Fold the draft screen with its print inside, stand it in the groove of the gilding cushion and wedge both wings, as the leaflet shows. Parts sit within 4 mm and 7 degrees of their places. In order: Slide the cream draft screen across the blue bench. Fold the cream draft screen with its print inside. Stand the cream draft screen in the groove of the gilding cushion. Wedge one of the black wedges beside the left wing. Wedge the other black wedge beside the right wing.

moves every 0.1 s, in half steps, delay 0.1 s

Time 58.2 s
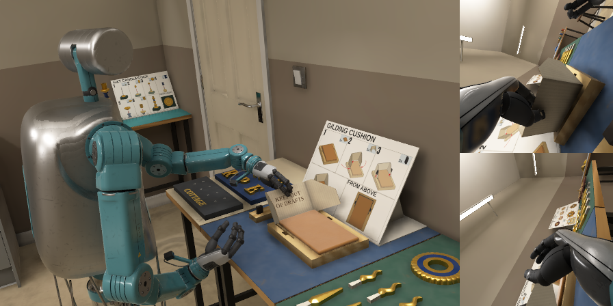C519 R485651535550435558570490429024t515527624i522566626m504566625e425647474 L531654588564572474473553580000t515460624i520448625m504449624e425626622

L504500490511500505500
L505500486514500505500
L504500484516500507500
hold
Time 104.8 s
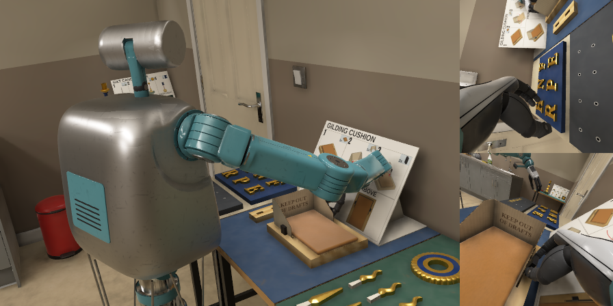C519 R562666572465593491461495592008t516530624i515562626m507545562e549607501 L462645672513586549402504518050t515486625i521421626m504421626e363605640

R500508500i503482494
R500506500t502518494i504479493
R500506500t502521493i504477491
R500506500
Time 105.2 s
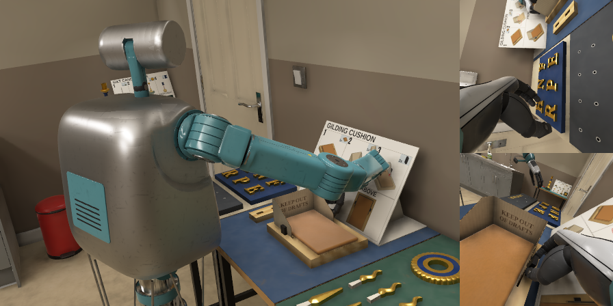C519 R562668572466593488462497592008t516530624i516561626m507545562e549607502 L462645672513586549402504519050t515486625i521421626m504421626e363605640

Rt502520493i503478491
Ri504479492
Rt502519493
hold
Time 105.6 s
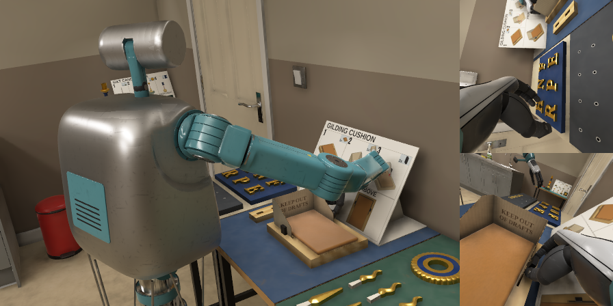C519 R562668572466593488462497592008t516530624i516561626m507545562e548607502 L462645672513586549402504519050t515486625i521421626m504421626e363605640

hold
Rt502517495i502481493
Rt501508498i501491497
Rt500499500i500501500
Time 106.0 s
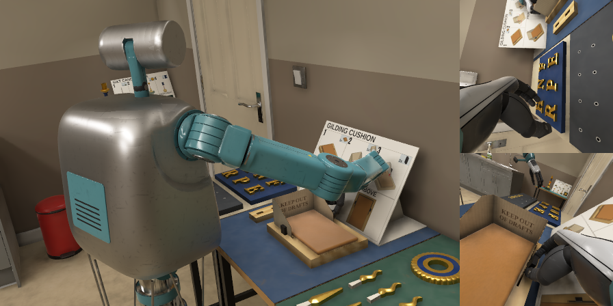C519 R562668572466593488462497592008t516530624i516561626m507545562e548607502 L462645672513586549402504519050t515486625i521421626m504421626e363605640

hold
Rt500499500i500501500
Rt500498500i500501500
Rt500496500i500503500
